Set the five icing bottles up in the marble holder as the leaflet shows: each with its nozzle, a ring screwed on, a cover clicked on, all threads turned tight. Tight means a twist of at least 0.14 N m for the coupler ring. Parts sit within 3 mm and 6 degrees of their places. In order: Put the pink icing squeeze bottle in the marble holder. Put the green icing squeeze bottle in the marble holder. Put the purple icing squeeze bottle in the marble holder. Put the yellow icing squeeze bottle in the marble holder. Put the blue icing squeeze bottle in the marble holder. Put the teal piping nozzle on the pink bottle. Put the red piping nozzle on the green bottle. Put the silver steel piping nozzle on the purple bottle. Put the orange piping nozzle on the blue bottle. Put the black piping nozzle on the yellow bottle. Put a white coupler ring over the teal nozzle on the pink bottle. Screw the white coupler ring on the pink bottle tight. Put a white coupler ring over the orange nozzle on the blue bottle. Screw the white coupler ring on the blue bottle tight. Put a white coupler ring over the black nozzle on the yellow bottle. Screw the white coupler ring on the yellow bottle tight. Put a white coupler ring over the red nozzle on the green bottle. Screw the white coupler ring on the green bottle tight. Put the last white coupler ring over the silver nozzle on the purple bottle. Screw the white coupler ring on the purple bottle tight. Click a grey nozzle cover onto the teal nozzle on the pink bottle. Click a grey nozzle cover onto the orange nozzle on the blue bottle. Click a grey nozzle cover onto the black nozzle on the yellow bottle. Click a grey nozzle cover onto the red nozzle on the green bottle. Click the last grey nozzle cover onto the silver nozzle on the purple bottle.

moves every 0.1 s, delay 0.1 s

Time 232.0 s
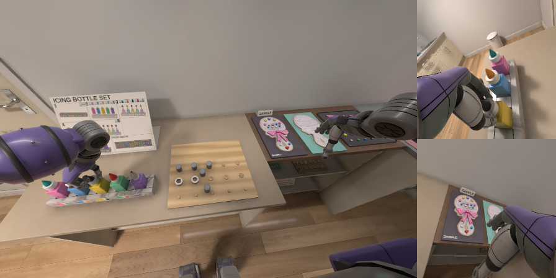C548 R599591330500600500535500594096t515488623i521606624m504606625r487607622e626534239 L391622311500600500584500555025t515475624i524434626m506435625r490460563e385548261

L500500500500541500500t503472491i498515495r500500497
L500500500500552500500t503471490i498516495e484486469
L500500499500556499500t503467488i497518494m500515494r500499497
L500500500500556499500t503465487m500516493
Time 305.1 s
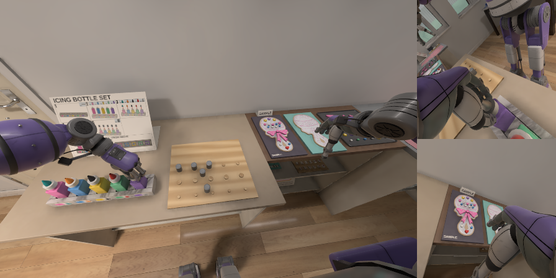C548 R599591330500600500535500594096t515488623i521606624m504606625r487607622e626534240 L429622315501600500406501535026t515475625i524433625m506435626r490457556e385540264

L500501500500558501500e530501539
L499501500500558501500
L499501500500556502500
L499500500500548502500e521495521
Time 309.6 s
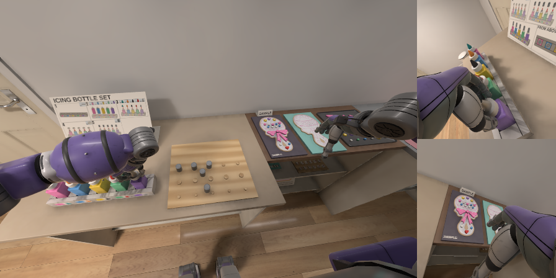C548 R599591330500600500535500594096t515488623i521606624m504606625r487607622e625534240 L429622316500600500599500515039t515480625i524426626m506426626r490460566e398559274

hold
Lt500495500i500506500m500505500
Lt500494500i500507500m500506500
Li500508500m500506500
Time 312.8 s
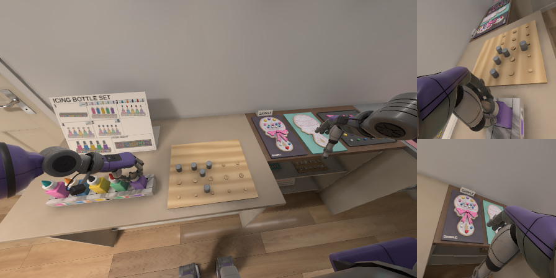C548 R599591330500600500535500594096t515488623i521606624m504606625r487607622e625534239 L429622315499600500422500437024t515476624i525436626m506437625r490458556e378530251

L499501499500540500500
L500501500500546500500
L500501500500552500500
L500501500499550500500
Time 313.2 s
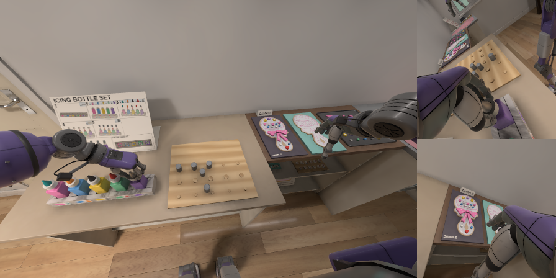C548 R599591330500600500535500594096t515488623i521606624m504606625r487607622e625534240 L429622315500600501400500491024t515476624i525436626m506437625r490458556e380537256

L500501500499542500500
L500501500500531501500
L499501500500524501500i495520492m500514494r500499500
L499501500500520501500e511499517
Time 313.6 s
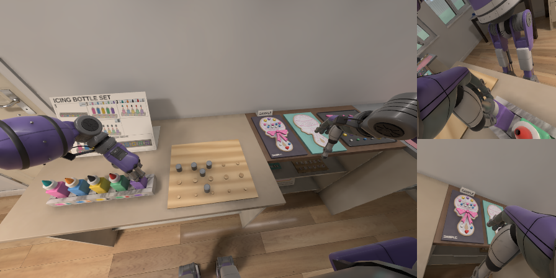C548 R599591330500600500535500594096t515488623i521606624m504606625r487607622e625534240 L429622315500600501411500545024t515476624i525436626m506437625r490458556e387541268

L500501500500519500500
L500501500500519500500
L499501500499519500500
L499501500500519501500
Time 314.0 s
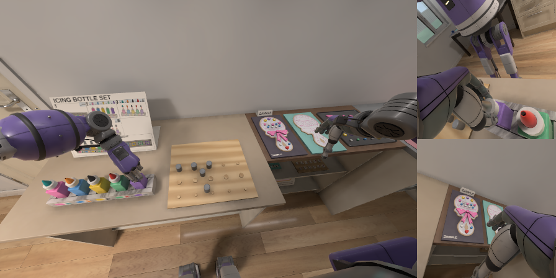C548 R599591330500600500535500594096t515488623i521606624m504606625r487607622e625534240 L429622316501600501426500567025t518476624i523435626m506437625r490457556e391541273

L499501499500519501500t500466487i498521492m500512495
L499501499500515501500
L499501499500511500500
L498501499500507500500
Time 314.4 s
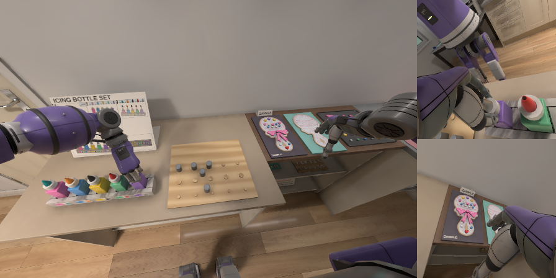C548 R599591330500600500535500594096t515488623i521606624m504606625r487607622e625534240 L429622315500600500443500582025t519476624i523435626m506438624r490457556e395542278

L499501499500506500500t497466488
L499501499500506501500
L499501500500507501500e504497505
L498501500500507500500t496466487m500510496
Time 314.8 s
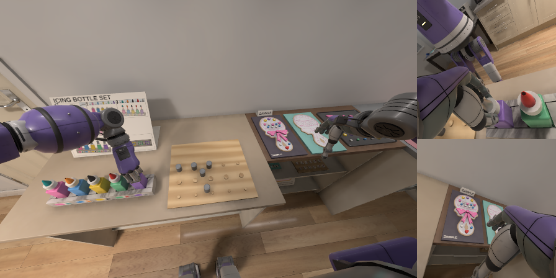C548 R599591330500600500535500594096t515488623i521606624m504606625r487607622e625534240 L429622315500600500451500587024t519476624i523435626m506438624r490457556e396542279

L498501500500507500500
L498501500500507500500
L499501499500506501500
L499501499500506501500
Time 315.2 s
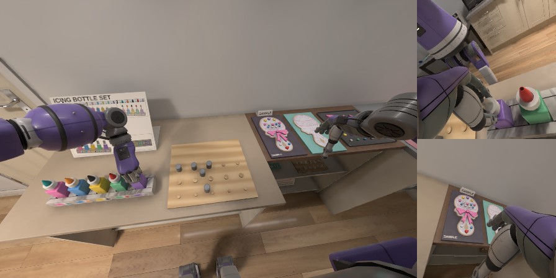C548 R599591330500600500535500594096t515488623i521606624m504606625r487607622e625534240 L429622315501600500459500591024t517476624i523435626m506438624r490457556e397541281

L499501500500507500500t497467488
L498501500500507500500
L500500500500500500500
hold
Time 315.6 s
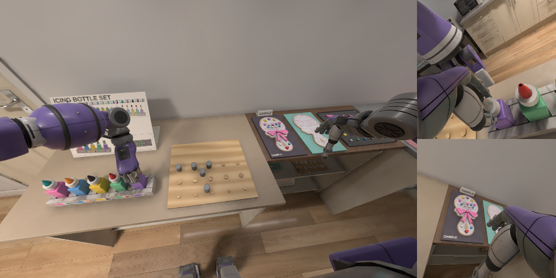C548 R599591330500600500535500594096t515488623i521606624m504606625r487607622e625534240 L429622315500600500466500594024t517476624i523435626m506439624r490457556e398541282

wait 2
Lt496467488
Lt498470490i498520493m500508497
L499500500500500500500t498486497i499509498m500504499
L499500500500498500500t501500500i499500500m500499500
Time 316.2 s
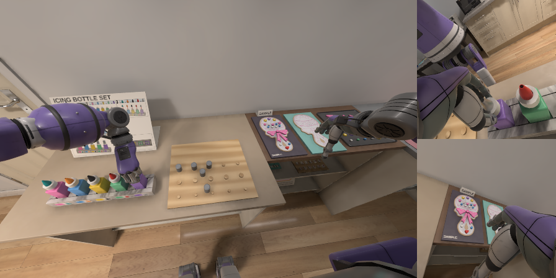C548 R599591330500600500535500594096t515488623i521606624m504606625r487607622e625534240 L429622315501600500463501593024t516476624i523435626m506439625r490457556e398541281

Lt500501500i500499500
Lt500501500i500498500m500498500
L500493500500499500500t500501500i500498500m500498500
L502483500500497500500t500503500i500496500m500496500
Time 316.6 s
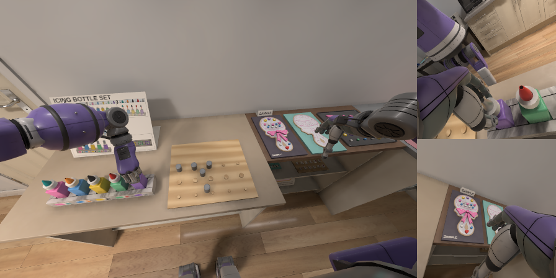C548 R599591330500600500535500594096t515488623i521606624m504606625r487607622e626534240 L429622315500600500461501592029t517478625i523432626m506436625r490457556e398541281

L514475499500489500500t499506499i500492499m500489500r500502504
L530474498500481500500t499504499i500494499r500501505e493487494
L547482497500472500500t499501500m500493500r500501506e495491496
L559492497500464500500t499498500r500501506e496497497
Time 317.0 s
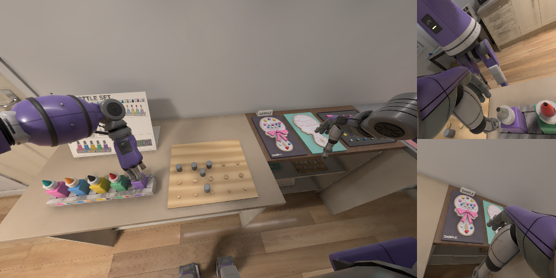C548 R599591330500600500535500594096t515488623i521606624m504606625r487607622e626534240 L438613315500600500444500583042t516483624i523425625m506426625r490458560e395538279

L563504496500460500500i501500500r500501505e498504497
L565510497500456499500e499505499
L564514497501455499500e503503503
L562517496500456499500e510497511
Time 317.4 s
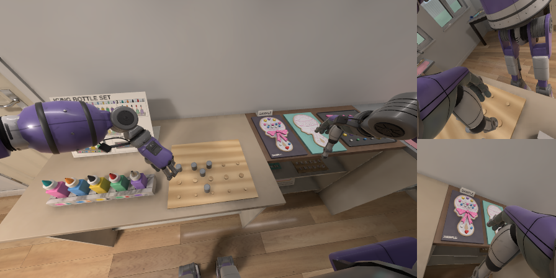C548 R599591330500600500535500594096t515488623i521606624m504606625r487607622e626534240 L463614313499600500408499539041t515481624i524425625m506425625r490459565e395537279

L554514497501463499500r500501501e517487518
L542512498501472498500e521485521
L532512498501479498500e520491518
L528512497500482499500e516505513
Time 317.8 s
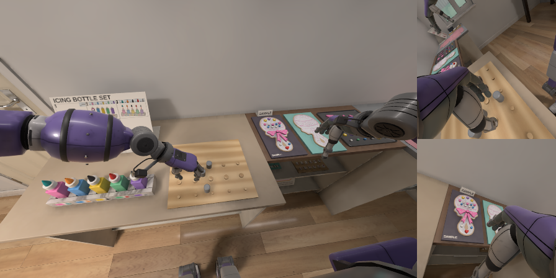C548 R599591330500600500535500594096t515488623i521606624m504606625r487607622e625534240 L483620312499600500400499492041t515481624i524425625m506425625r490460566e401533285

L529515496500482499500e512526506
L532522497500480499500e510550499
L530524500501480499500e511556494
L518522501501485500500
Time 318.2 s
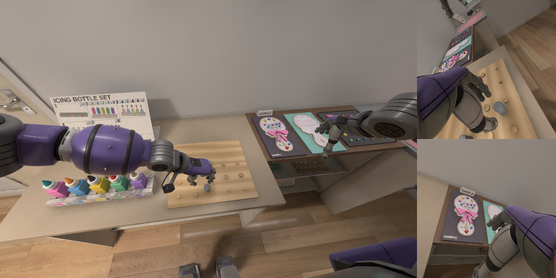C548 R599591330500600500535500594096t515488623i521606624m504606625r487607622e626534240 L495628311500600499406499466041t515481624i524425625m506425625r490460566e407543289

L507514501501492500500
L501507500
L500502500
hold
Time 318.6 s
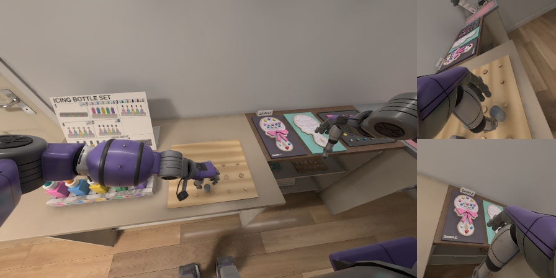C548 R599591330500600500535500594096t515488623i521606624m504606625r487607622e626534240 L499633311500600500410500456041t515481624i524425625m506425625r490460566e410554287

hold
L500511500
L500522500
L500524499
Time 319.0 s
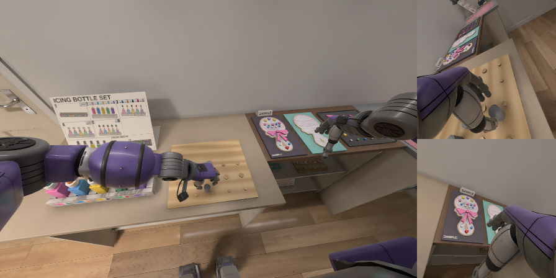C548 R599591330500600500535500594096t515488623i521606624m504606625r487607622e626534240 L499636311500600500410500456041t515481624i524425625m506425625r490460566e410556286

L500519500
L500510500
L500504500
hold
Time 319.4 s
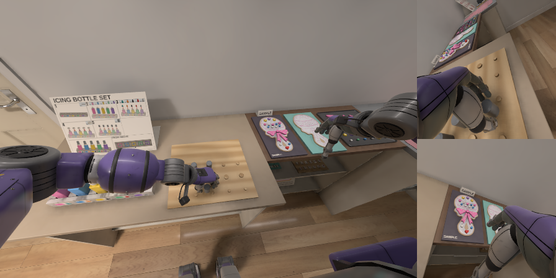C548 R599591330500600500535500594096t515488623i521606624m504606625r487607622e626534240 L499642311500600500410500456041t515481624i524425625m506425625r490460566e412560285

hold
Lt500498500i500503500m500502500
Lt500496500i500505500m500504500
Li500505500
Lt500496500i500505500m500504500
Lt500497500i500505500m500504500
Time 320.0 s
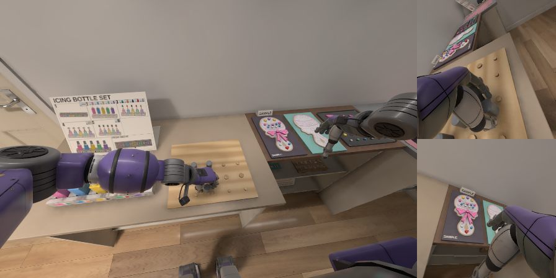C548 R599591330500600500535500594096t515488623i521606624m504606625r487607622e626534240 L499642311500600500410500456034t515478624i524430625m506429625r490460566e412561285

Lt500497500i500505500m500504500
Lt500497500i500505500m501504500
Lt500497500i500505500m501504500
Lt500496500i500505500m500504500
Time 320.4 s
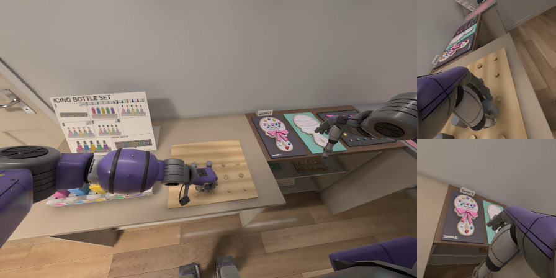C548 R599591330500600500535500594096t515488623i521606624m504606625r487607622e626534240 L499642311500600500410500456025t515475624i524435625m506433625r490460566e412561285

Lt500496500i500506500m500504500
Lt500501500i499501500m500502500
Lt501488497i498506498m500505498r500499499
Lt502474491i497512495m499510495r500500497
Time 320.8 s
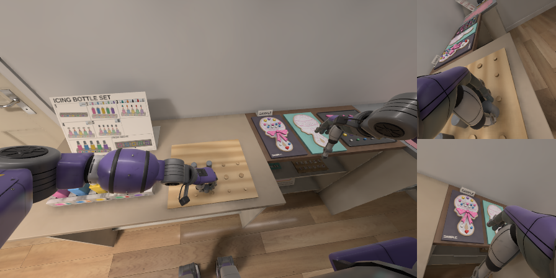C548 R599591330500600500535500594096t515488623i521606624m504606625r487607622e626534240 L499642311500600500410500456021t515474625i524439626m507436625r490460566e412561285

Lt504464485i497517493m499515493
L500498500t504466486r500500497
L500490500i497518493m499516493r500500497
L499478500500499500500r500500497
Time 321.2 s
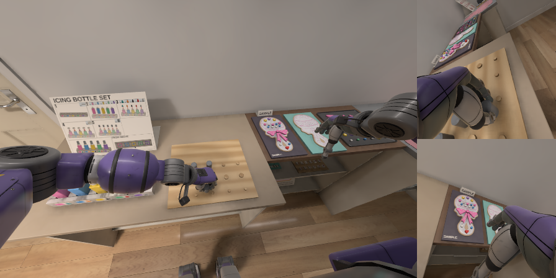C548 R599591330500600500535500594096t515488623i521606624m504606625r487607622e626534240 L499642311500600500410500456018t515471624i523440625m506437625r490460563e412560285

L494462500500497500500r500500497
L487451500500494500500e479471497
L474448500500492500500m501515493r500499497e470467489
L460452499500490500500e463466478
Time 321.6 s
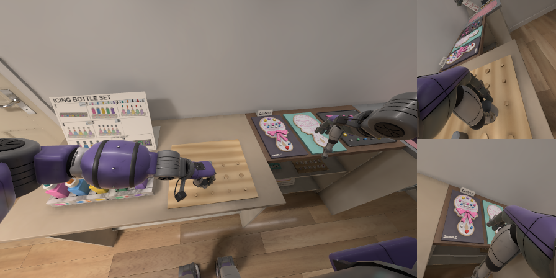C548 R599591330500600500535500594096t515488623i521606624m504606625r487607622e625534240 L496628311500600500412500452017t515471624i523439626m505438625r490460560e406553285

L448461498500489500500
L441470497500488500500t504467486r500499498
L437481497499488500500
L434487498499487500500
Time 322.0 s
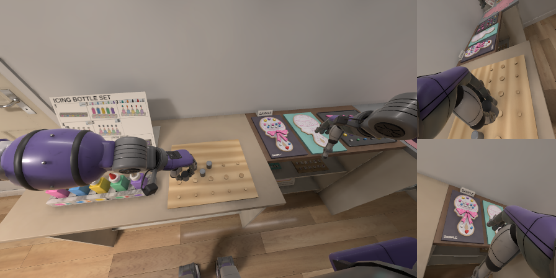C548 R599591330500600500535500594096t515488623i521606624m504606625r487607622e626534240 L477611310500600501421501439018t515471624i523440626m507437625r490459557e390541272

L434491498499487500500r500499499
L434492498499486501500e479485445
L434493498500486501500e484487446
L433493498500485501500
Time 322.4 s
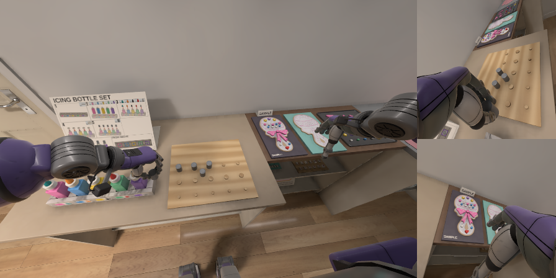C548 R599591330500600500535500594096t515488623i521606624m504606625r487607622e626534240 L450607310501600500433500425017t515471624i523440625m507438625r490457556e377534248

L435494497500486500500
L434492498500486500500
L434493498499486500500
L434493498499486501500
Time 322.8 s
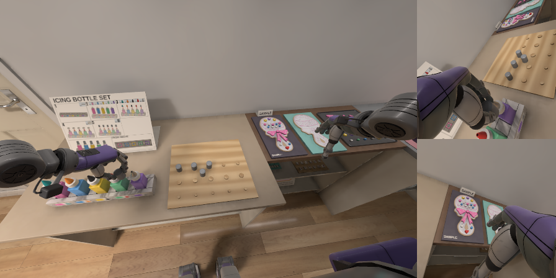C548 R599591330500600500535500594096t515488623i521606624m504606625r487607622e626534239 L422603309501600501450501413017t515471624i523439626m507438625r490457555e374532227

L433492498500486501500
L434493497500486501500
L434494497500487501500
L433495498500488500500
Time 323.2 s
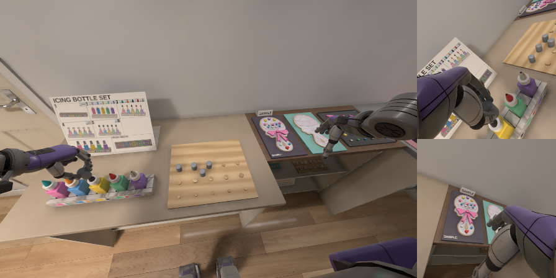C548 R599591330500600500535500594096t515488623i521606624m504606625r487607622e626534239 L395600308500600500468500405017t515471624i523439626m507438625r490457555e375531215

L435498498500489500500
L434501498500489501500
L443508498500491501500
L453514499500493501500
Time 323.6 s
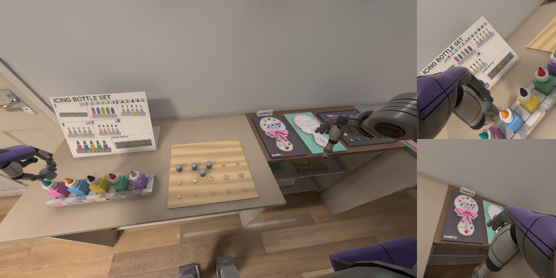C548 R599591330500600500535500594096t515488623i521606624m504606625r487607622e626534239 L367599307500600500484500401017t515471624i523439626m507438625r490457555e375531214

L470517499500495501500
L486514499500497501500
L496508500
hold
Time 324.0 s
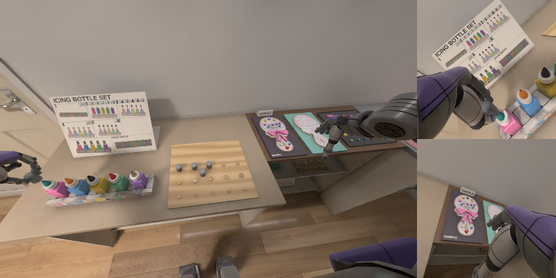C548 R599591330500600500535500594096t515488623i521606624m504606625r487607622e626534239 L354605307500600500492500400017t515471624i523439626m507438625r490457555e374531218

hold
hold
hold
L501501501
L502504502
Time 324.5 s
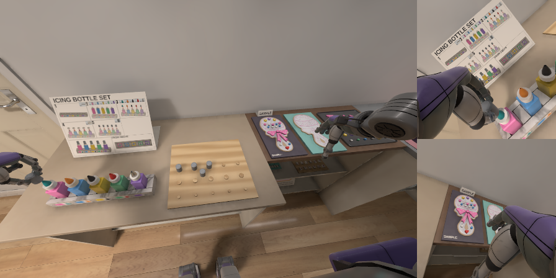C548 R599591330500600500535500594096t515488623i521606624m504606625r487607622e626534239 L353606307500600500492500400017t515471624i523439626m507438625r490457555e374532219

L502511502
L501517501
L500517500
L500514500
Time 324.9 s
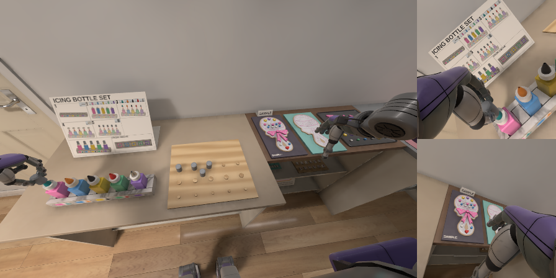C548 R599591330500600500535500594096t515488623i521606624m504606625r487607622e626534239 L354610307500600500492500400017t515471624i523439626m507438625r490457555e374532220

L500512500
L500513499
L500511500
L500513499
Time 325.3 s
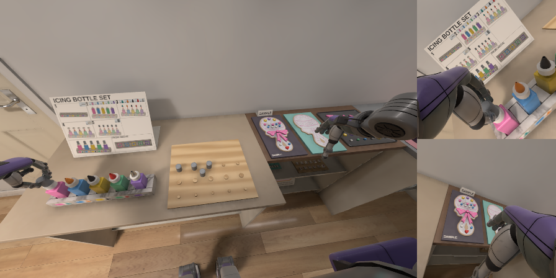C548 R599591330500600500535500594096t515488623i521606624m504606625r487607622e625534240 L354614308500600501492501400017t515471624i523440626m507438624r490457555e374533223

L500508499
L500503499
L500500499
L500498499
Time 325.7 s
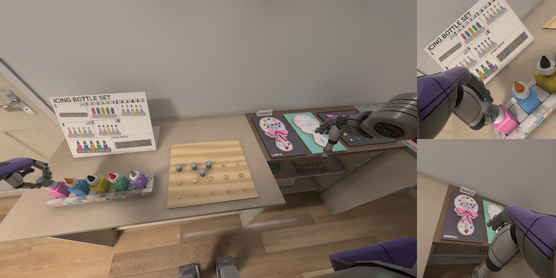C548 R599591330500600500535500594096t515488623i521606624m504606625r487607622e625534240 L354615308500600501492501400018t514472624i523440625m507438624r490457555e374533223

L500498500
L500498500
hold
hold
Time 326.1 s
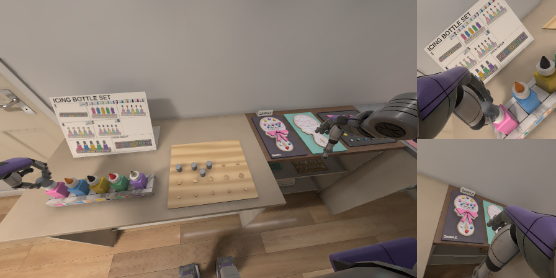C548 R599591330500600500535500594096t515488623i521606624m504606625r487607622e626534239 L354614307500600500492500400018t514472624i523440625m507438624r490457555e374533222

L500501500
L500503500
hold
hold
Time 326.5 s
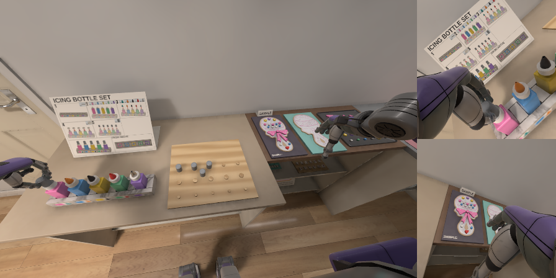C548 R599591330500600500535500594096t515488623i521606624m504606625r487607622e625534239 L354614308500600501492501400018t514472624i523440625m507438624r490457555e374533222

Lt503474491i498513495m499511495
L500501500t501491498i499505499m500504499
Lt500501500i500499500m500499500
L500499500t500501500
L501491500t500501500i500498500m500498500
L503480501t500501500i500497500m500497500
L514470504t500504500i500492500m500494500r500501502
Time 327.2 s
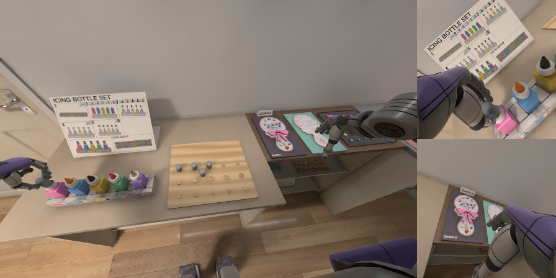C548 R599591330500600500535500594096t515488623i521606624m504606625r487607622e626534239 L354613307500600500492500400023t514475624i523438626m507436625r490457555e374533222

L529466507t501506500i500490500m500492501r500501505
L545474511499501499500t501504500r500501505
L556486515t501501500r500501505
L562498517r500501505
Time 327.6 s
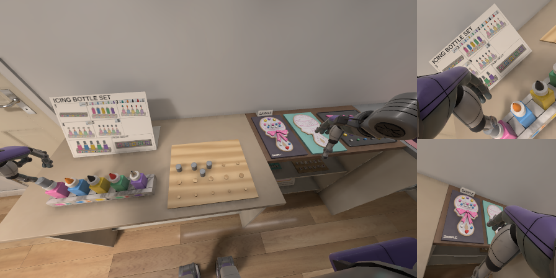C548 R599591330500600500535500594096t515488623i521606624m504606625r487607622e626534240 L365601310500600500492500400036t515480624i523429626m507429625r490458560e374531217

L563505517r500501505
L562510516500501500500
L562512516
L563513517e500505534
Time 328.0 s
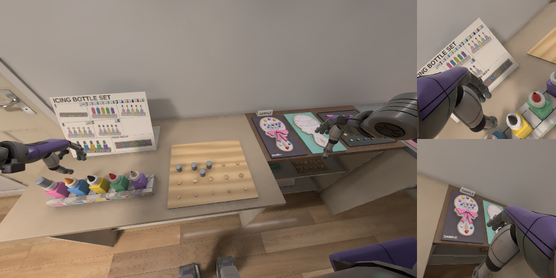C548 R599591330500600500535500594096t515488623i521606624m504606625r487607622e626534240 L390602317500600500491499400036t515479624i523428626m507428625r490460565e374532223

L563513517e503505542
L561512516501501500500
L561513516
L561514516500501499500
